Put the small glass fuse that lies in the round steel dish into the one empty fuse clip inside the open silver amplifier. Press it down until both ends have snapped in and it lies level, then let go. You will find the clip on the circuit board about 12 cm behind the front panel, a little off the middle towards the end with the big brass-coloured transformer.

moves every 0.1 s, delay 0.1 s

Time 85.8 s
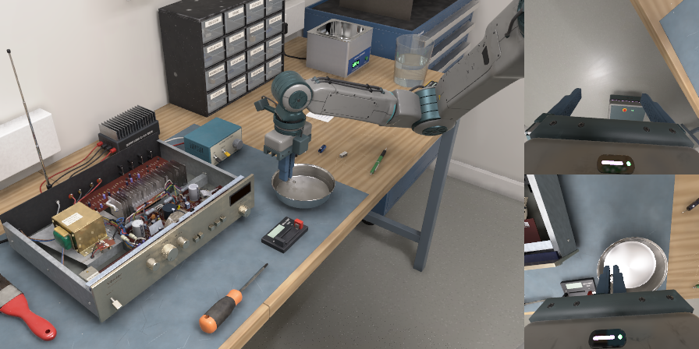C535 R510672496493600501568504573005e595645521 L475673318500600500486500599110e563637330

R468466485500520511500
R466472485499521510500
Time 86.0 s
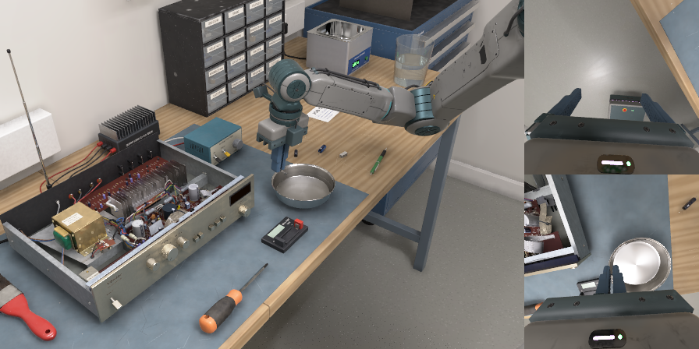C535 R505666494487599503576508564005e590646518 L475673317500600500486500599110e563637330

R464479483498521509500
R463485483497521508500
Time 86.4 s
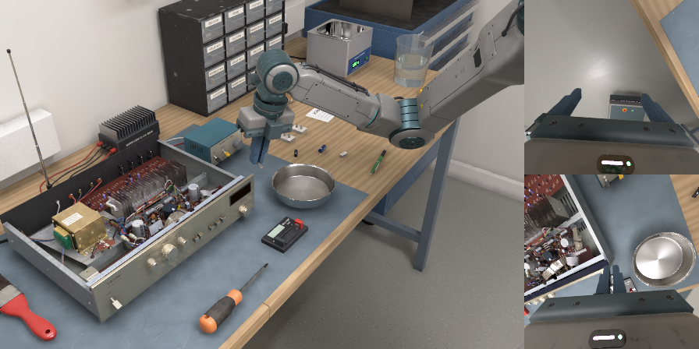C535 R492659488478597504588518543005e579649506 L475673317500600500486500599110e563637330

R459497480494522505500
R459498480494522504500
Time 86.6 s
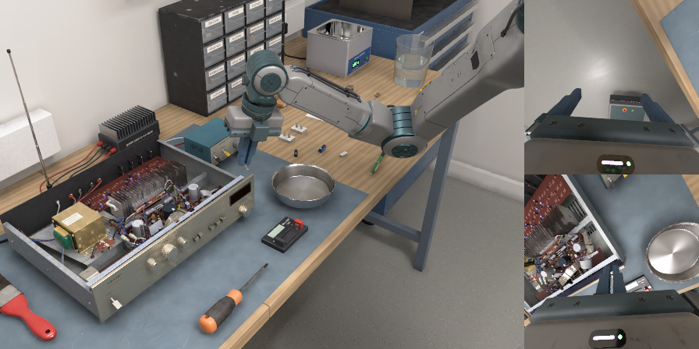C535 R485659485476597504593522531005e574650499 L475673317500600500486500599110e563637330

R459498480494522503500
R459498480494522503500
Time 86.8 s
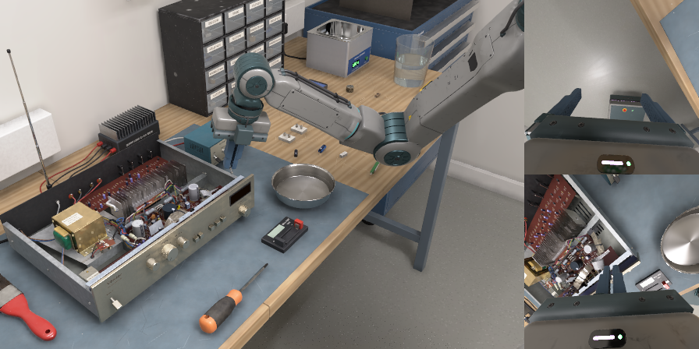C535 R478659481474597504595525517005e568650492 L475673317500600500486500599110e563637330

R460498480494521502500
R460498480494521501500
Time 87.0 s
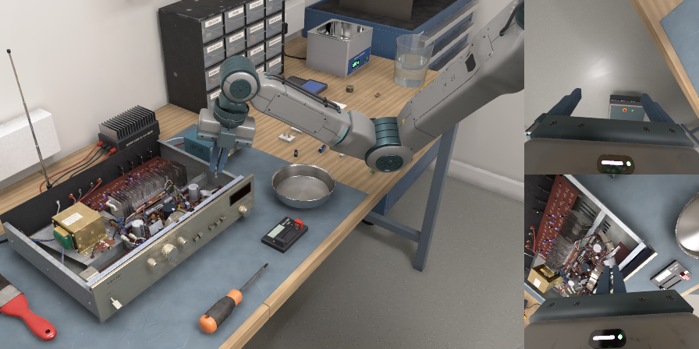C535 R471659478474596503596526504005e563648486 L475673317500600500486500599110e563637330

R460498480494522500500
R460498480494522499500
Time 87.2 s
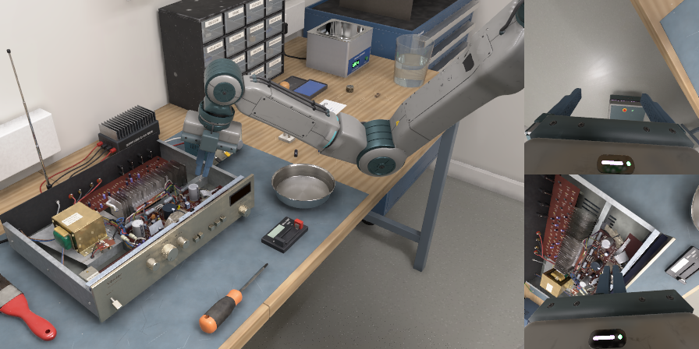C535 R464659474474597503596526491005e557645480 L475673317500600500486500599110e563637330

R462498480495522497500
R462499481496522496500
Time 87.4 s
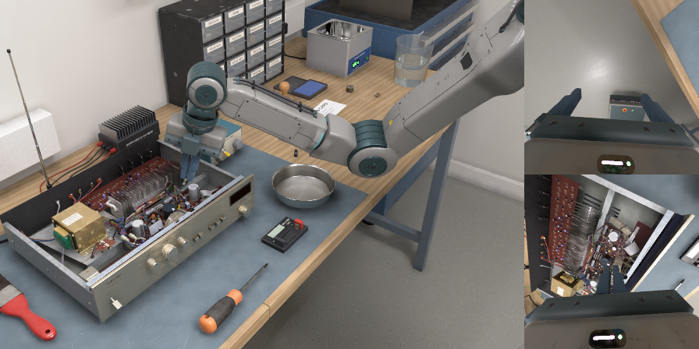C535 R457659471476597503594524477005e551641475 L475673317500600500486500599110e563637330

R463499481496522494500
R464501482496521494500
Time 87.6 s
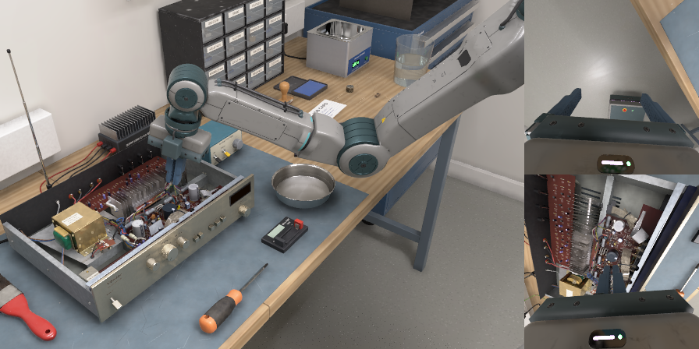C535 R450659468479598504591521464005e545636469 L475673317500600500486500599110e563637330

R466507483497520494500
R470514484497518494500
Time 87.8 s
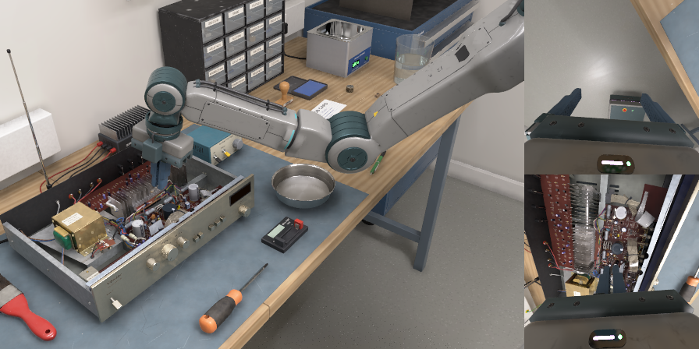C535 R444659464484599504587516453005e538629465 L475673317500600500486500599110e563637330

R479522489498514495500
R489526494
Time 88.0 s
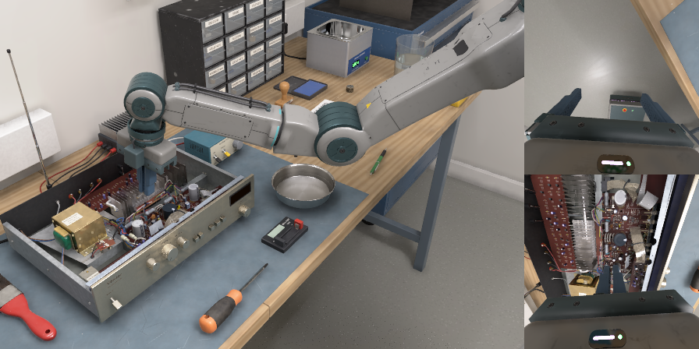C535 R438662462488599504582512443005e533622462 L475673317500600500486500599110e563637330

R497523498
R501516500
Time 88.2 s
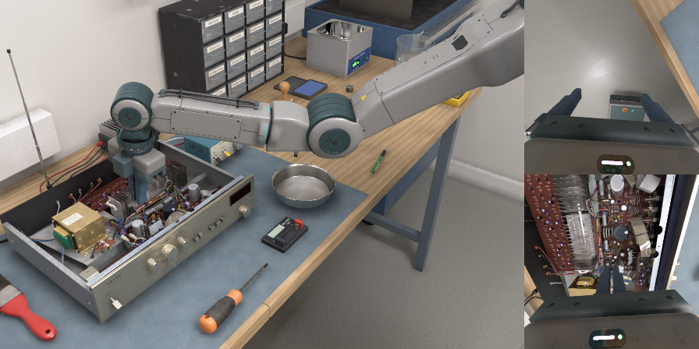C535 R436667460490599504579510440005e533621462 L475673317500600500486500599110e563638330

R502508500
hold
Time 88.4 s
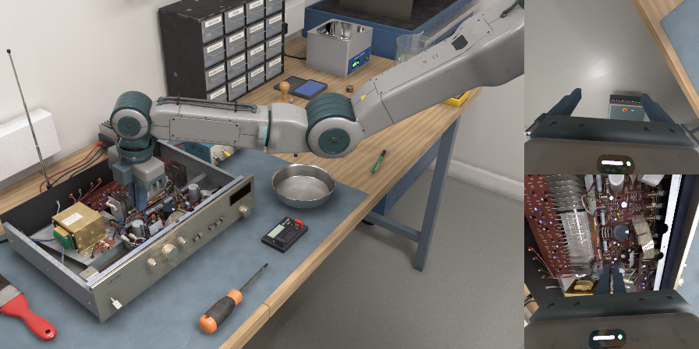C535 R436670461490599504579510440005e533621461 L475673317500600500486500599110e563638330

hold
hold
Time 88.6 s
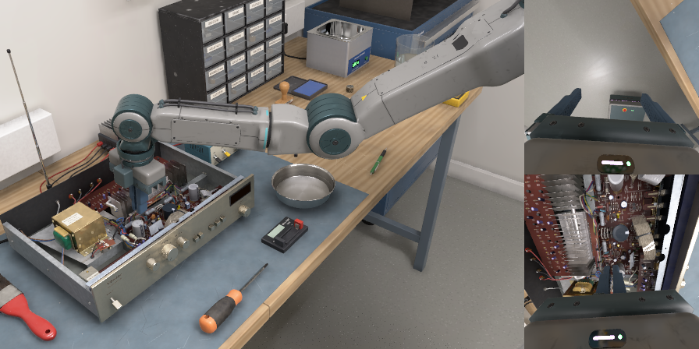C535 R436671460490599504579510440005e533621461 L475673317500600500486500599110e563637330

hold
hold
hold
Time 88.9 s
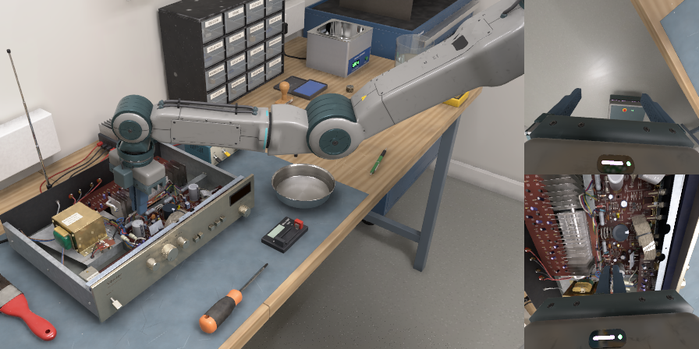C535 R436671461490599504579510440005e533621461 L475673317500600500486500599110e563637330

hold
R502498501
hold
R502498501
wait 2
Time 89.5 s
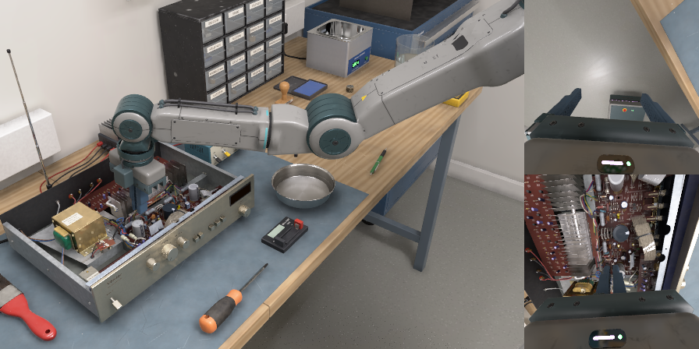C535 R436671461490599504579510440005e533621462 L475673317500600500486500599110e563637330

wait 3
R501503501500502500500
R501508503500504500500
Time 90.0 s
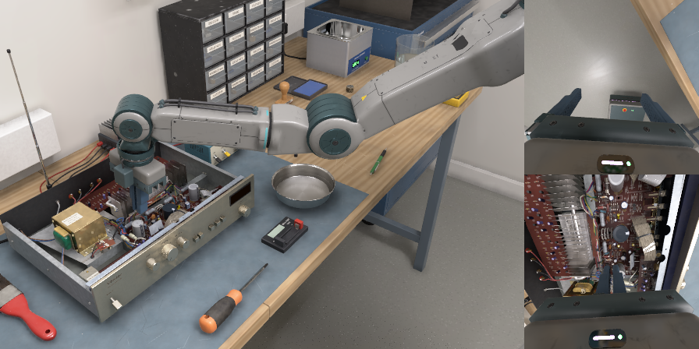C535 R436671461490599504579510439005e533621462 L475673317500600500486500599110e563637330

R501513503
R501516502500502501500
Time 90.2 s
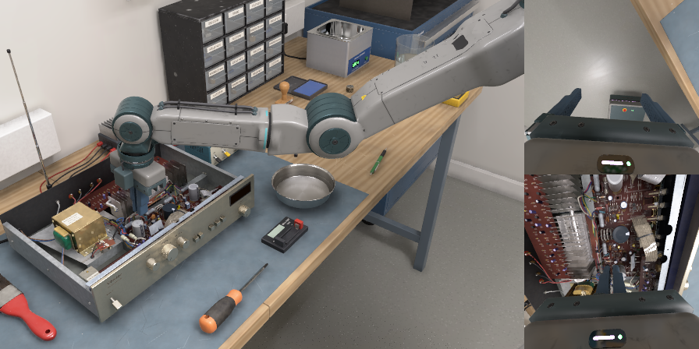C535 R436673462490599504577510437005e533621462 L475673317500600500486500599110e563637330

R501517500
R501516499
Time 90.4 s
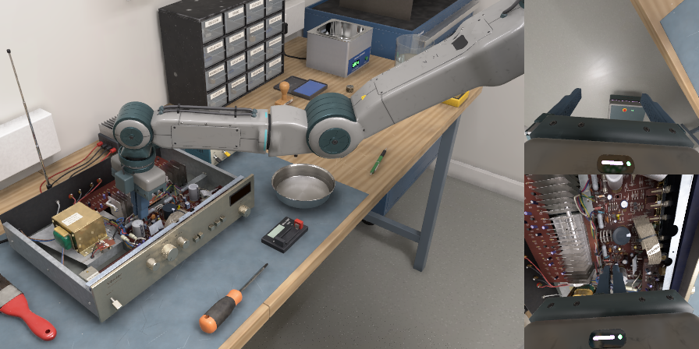C535 R436677462490599504577510437005e533621462 L475673317500600500486500599110e563637330

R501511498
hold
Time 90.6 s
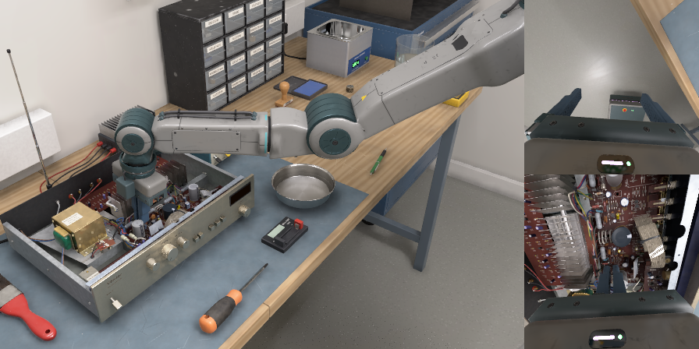C535 R436679461490599504577510437005e533621462 L475673317500600500486500599110e563637330

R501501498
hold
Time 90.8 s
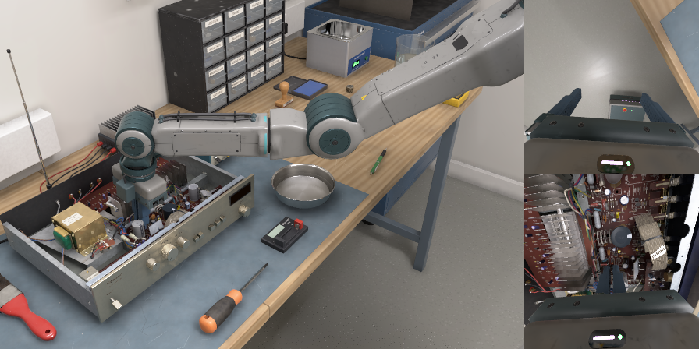C535 R436680461490599504577510437005e533621461 L475673317500600500486500599110e563637330

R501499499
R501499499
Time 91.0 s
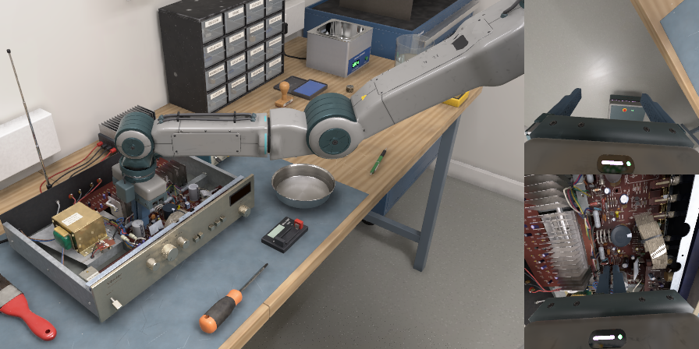C535 R436680461490599504577511437005e533621461 L475673317500600500486500599110e563637330

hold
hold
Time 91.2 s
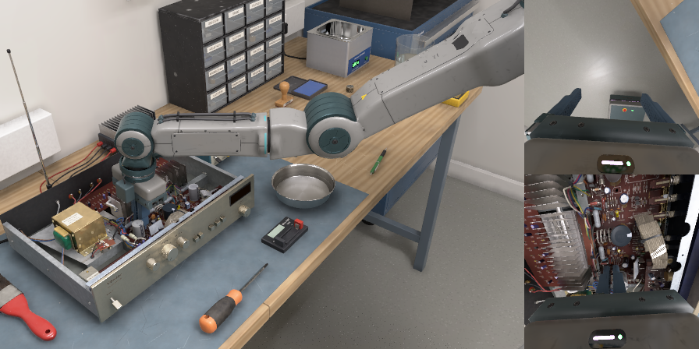C535 R436680461490599504577511437005e532620461 L475673317500600500486500599110e563637330

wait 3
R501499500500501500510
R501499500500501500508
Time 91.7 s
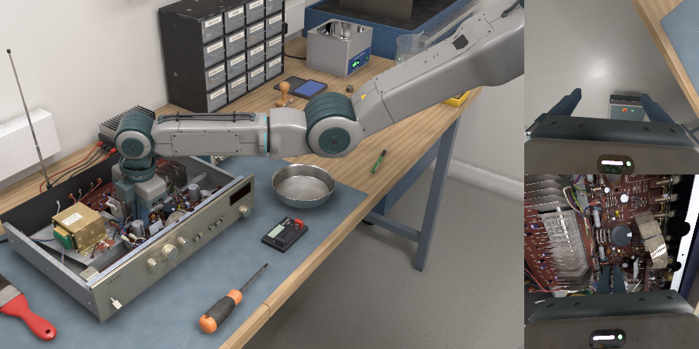C535 R436680461490599504577510437005e532620461 L475673317500600500486500599110e563637330

hold
hold
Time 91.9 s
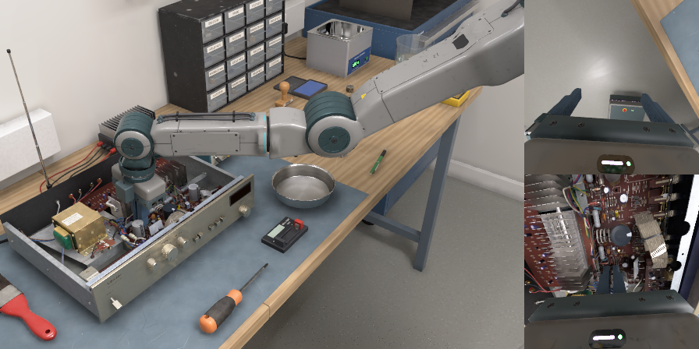C535 R436680461490599504576510436005e532620461 L475673317500600500486500599110e563637330

hold
hold
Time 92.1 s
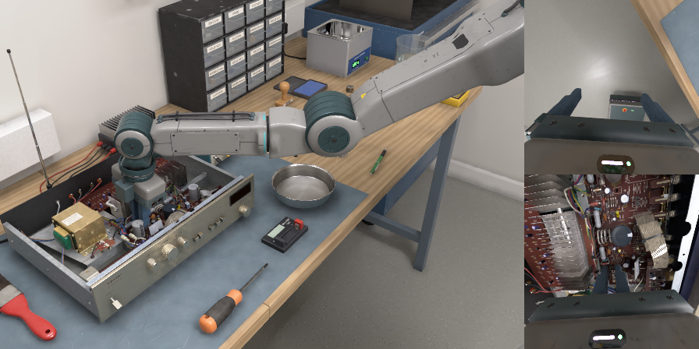C535 R435680461490599504576511436012e532620461 L475673317500600500486500599110e563637330

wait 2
R502496499
R503491500
R503483500
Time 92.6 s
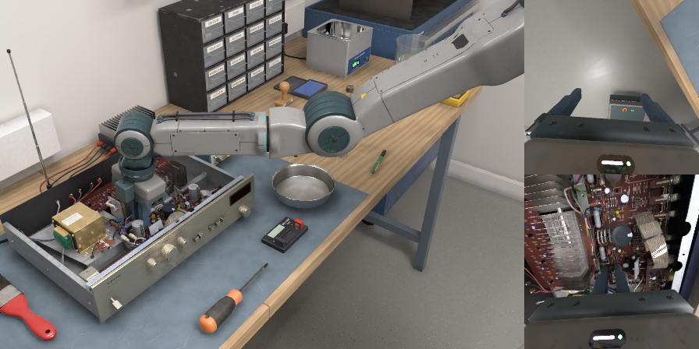C535 R435680461490599504576510436012e532620461 L475673317500600500486500599110e563637330

R502475499499500501531
R502475496495499502500
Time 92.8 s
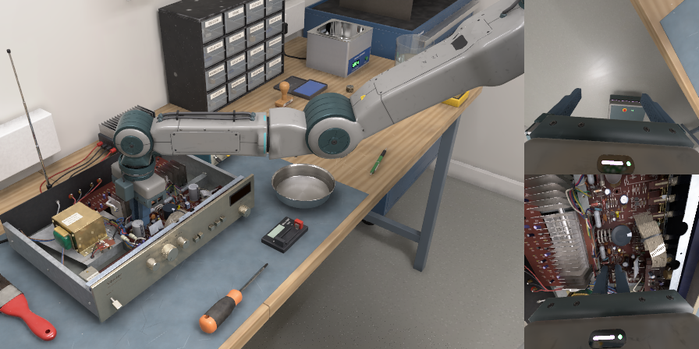C535 R436677461490599504576510436013e533621461 L475673317500600500486500599110e563637330

R502480493489499504500
R502487489484499505500
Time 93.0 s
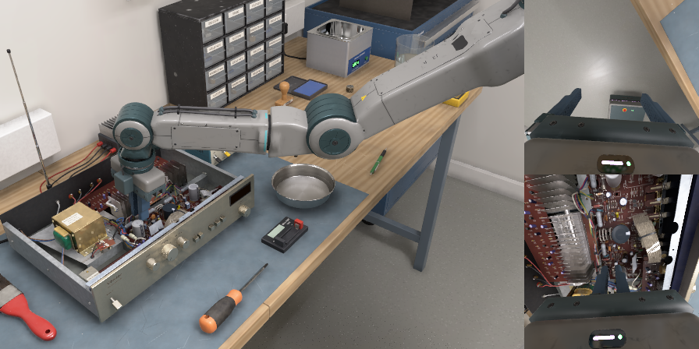C535 R436673461489599501577509436029e534622463 L475673317500600500486500599110e563637330

R503494488482499506500
R502497487480499506500
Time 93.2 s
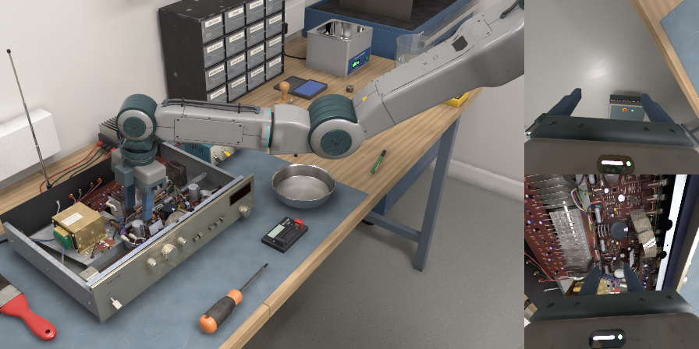C535 R436671459486599491577505436043e535624465 L475673317500600500486500599110e563637330

R502497487480499507500
R502497487480499507500
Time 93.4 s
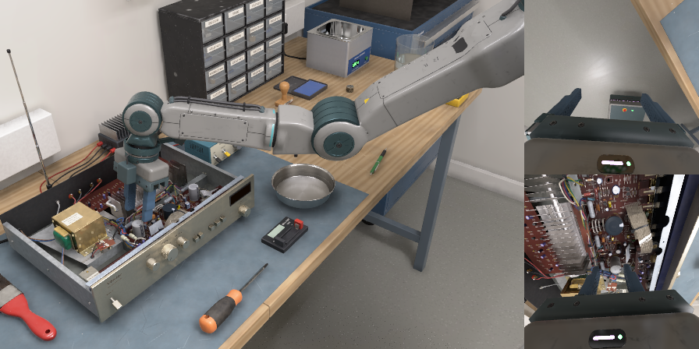C535 R436671456482596480577501436043e537627468 L475673317500600500486500599110e563637330

R502496488482499507500
R502497490485500505500
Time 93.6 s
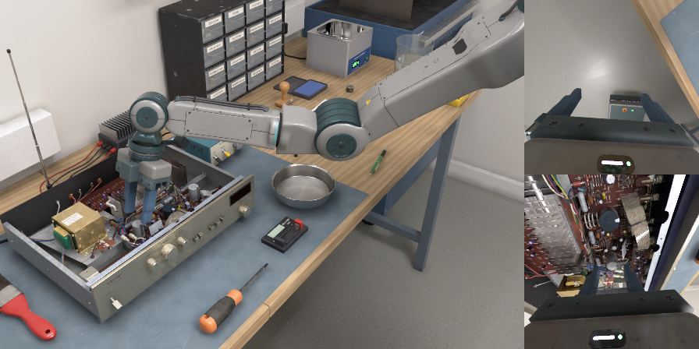C535 R436671454479593469577496437043e539629471 L475673317500600500486500599110e563637330

R502497493490500503500
R502498496494500502500
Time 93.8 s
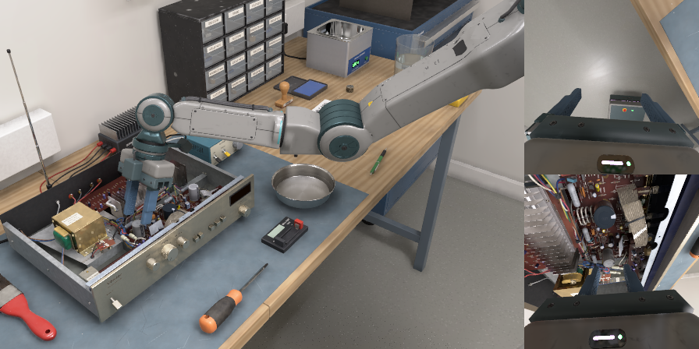C535 R436671453476589461578493437043e540630473 L475673317500600500486500599110e563637330

hold
hold
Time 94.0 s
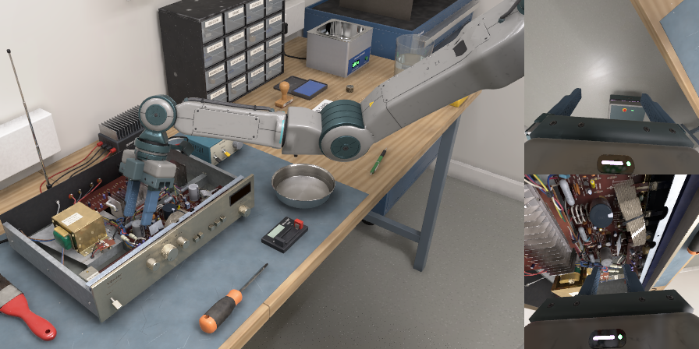C535 R436670452475587458578492438043e541631473 L475673317500600500486500599110e563637330

hold
hold
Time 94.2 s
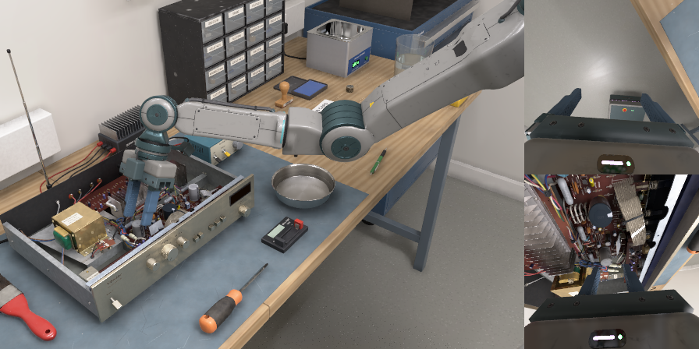C535 R436671452475587458578492438043e541631473 L475673317500600500486500599110e563637330

hold
hold
R501499499
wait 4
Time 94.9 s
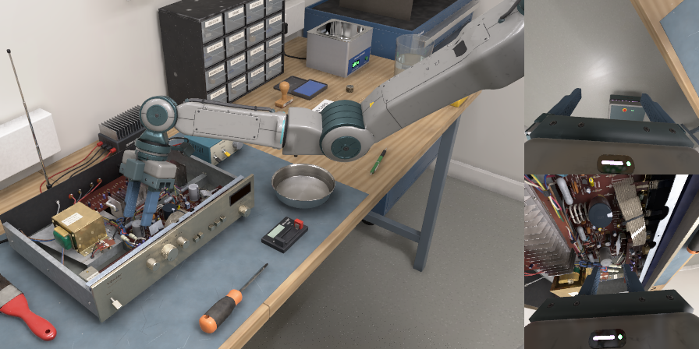C535 R436671452475587458578492438043e541631473 L475673317500600500486500599110e563637330

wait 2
R501503499
R501508499
R502514499
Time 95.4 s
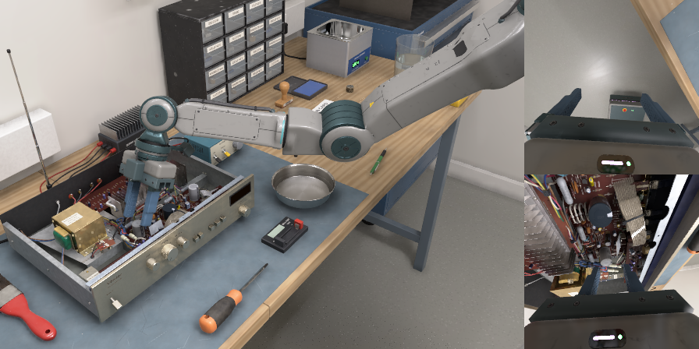C535 R436671452475587458578492438043e541631473 L475673317500600500486500599110e563637330

R502516500
R502514500
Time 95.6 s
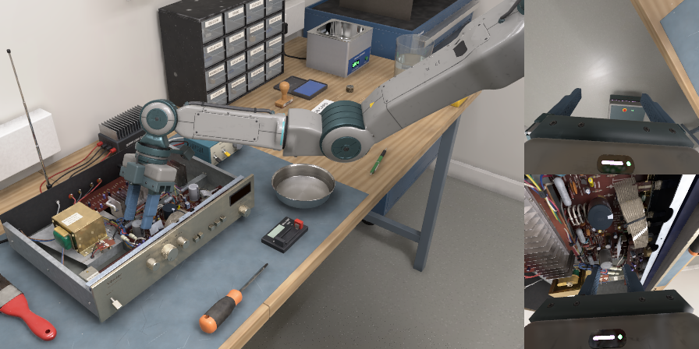C535 R436674452475587458578492438043e541631473 L475673317500600500486500599110e563637330

R501510500
R501506500
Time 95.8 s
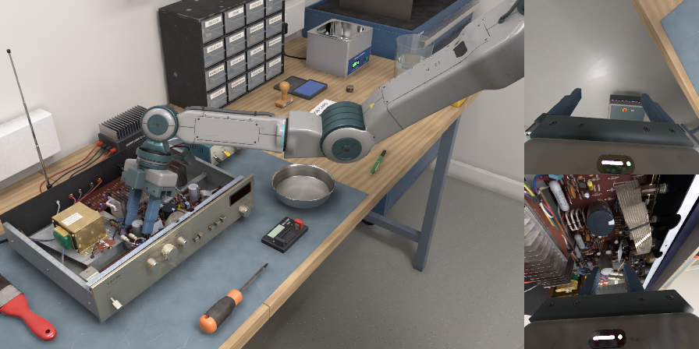C535 R436677452475587458578492438043e541631473 L475673317500600500486500599110e563637330

R502503500
R502502500
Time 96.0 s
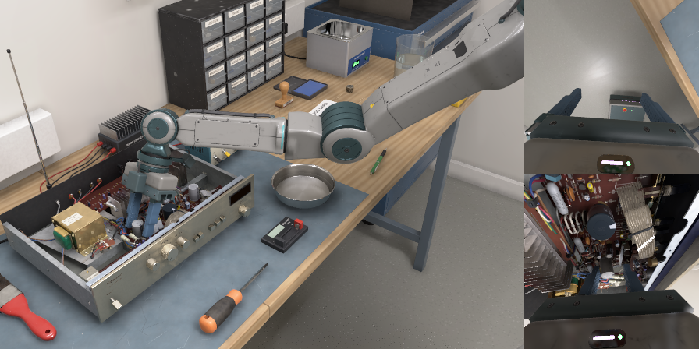C535 R436678452475587458578492438043e541631472 L475673317500600500486500599110e563637330

R502503500
R501504500
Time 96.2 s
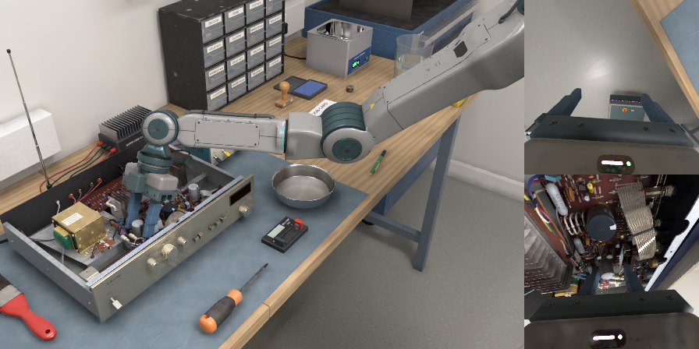C535 R436678452475587458578492438043e541631472 L475673317500600500486500599110e563637330

R501505500
R501505500
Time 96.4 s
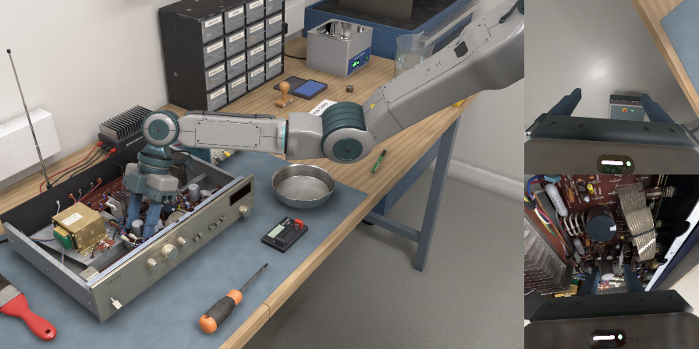C535 R436679452475587458578492438043e541631472 L475673317500600500486500599110e563637330

R502505499
R502504499
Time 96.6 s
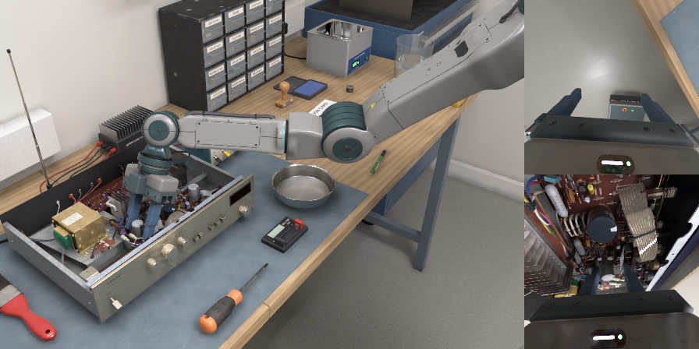C535 R436679452475587458578492438043e541631472 L475673317500600500486500599110e563637330

hold
hold
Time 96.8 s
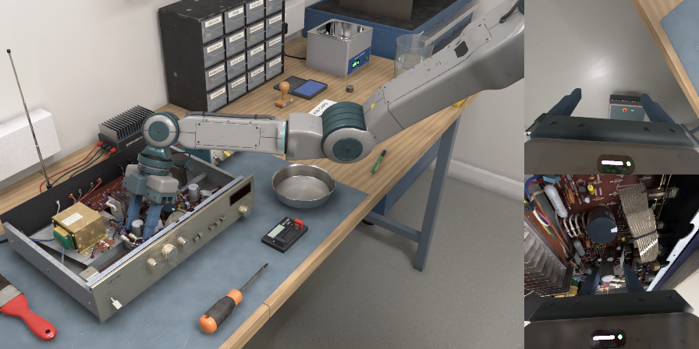C535 R436679452474587458578493438044e541631472 L475673317500600500486500599110e563637330

R502499500
R502493500
R502482500
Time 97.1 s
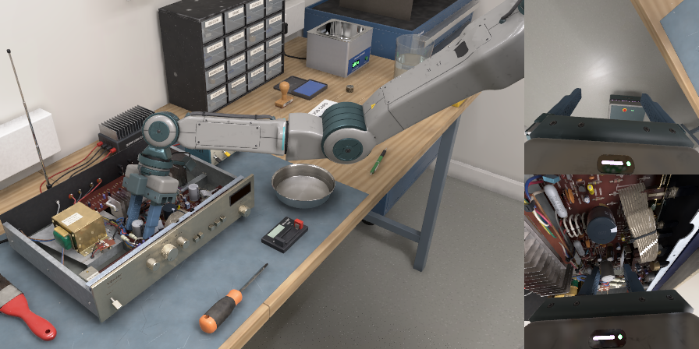C535 R436679452475587458578492438043e541631472 L475673317500600500486500599110e563637330

R502471500500500499540
R503464504503500499540
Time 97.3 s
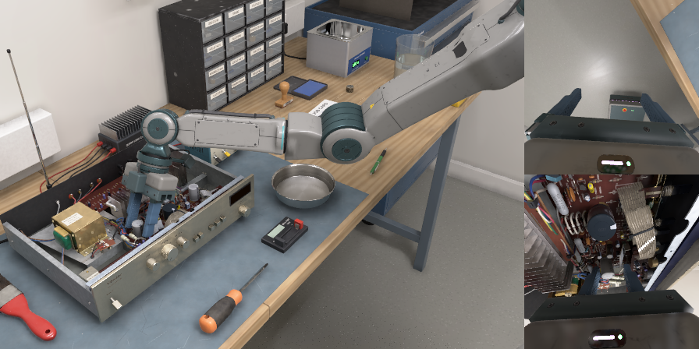C535 R436675452475587458578492438043e541631473 L475673317500600500486500599110e563637330

R505462510507500498540
R507461517512500497540
